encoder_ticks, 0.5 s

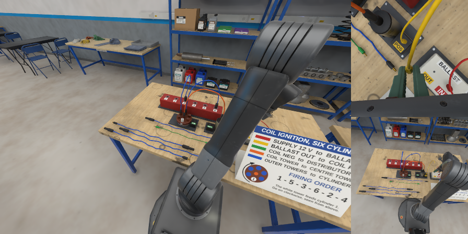R joints 24 32 80 20 73 -79, 500 -183 168, 7 32 -94, 75 -64 -16, 11. Torso joints 453. Base. Head 22 44. Camera -92 29 658, 67 26 -70, 37 -93 0
2319,2413,2964,2274,2873,1149,11,453,0,0,2048,2294,2551

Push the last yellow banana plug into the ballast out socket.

2428,2504,2945,2420,2812,819,0,453,0,0,2048,2293,2551
